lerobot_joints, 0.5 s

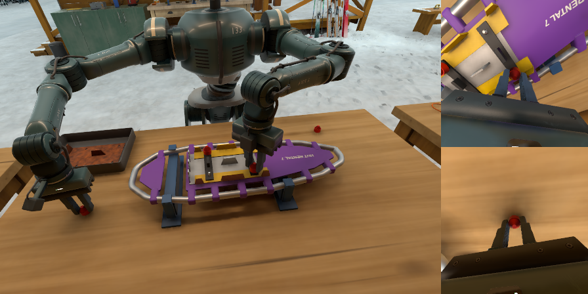R joints 86 55 -96 67 -88 80 4, 538 -427 22, 1 1 -100, 15 -99 0, 23. L joints 89 15 -85 74 88 -94 -167, 525 42 106, 0 0 -100, 72 70 0, 22. Torso joints 340. Base. Camera 917 -69 501, -77 5 -64, 10 99 -4
{"right_j1.pos": 86.2, "right_j2.pos": 55.0, "right_j3.pos": -96.5, "right_j4.pos": 67.3, "right_j5.pos": -88.1, "right_j6.pos": 80.0, "right_j7.pos": 3.7, "right_grip.pos": 21, "left_j1.pos": 89.4, "left_j2.pos": 14.9, "left_j3.pos": -85.5, "left_j4.pos": 74.1, "left_j5.pos": 88.3, "left_j6.pos": -94.0, "left_j7.pos": -166.7, "left_grip.pos": 20, "t1.pos": 340.0, "forward.pos": 0.0, "left.pos": 0.0, "turn_left.pos": 0.0}

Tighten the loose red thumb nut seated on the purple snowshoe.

{"right_j1.pos": 86.2, "right_j2.pos": 55.0, "right_j3.pos": -96.4, "right_j4.pos": 67.3, "right_j5.pos": -88.1, "right_j6.pos": 79.9, "right_j7.pos": 3.7, "right_grip.pos": 0, "left_j1.pos": 89.4, "left_j2.pos": 14.8, "left_j3.pos": -85.4, "left_j4.pos": 74.1, "left_j5.pos": 88.2, "left_j6.pos": -94.1, "left_j7.pos": -166.9, "left_grip.pos": 34, "t1.pos": 340.0, "forward.pos": -0.1, "left.pos": 0.1, "turn_left.pos": 0.0}
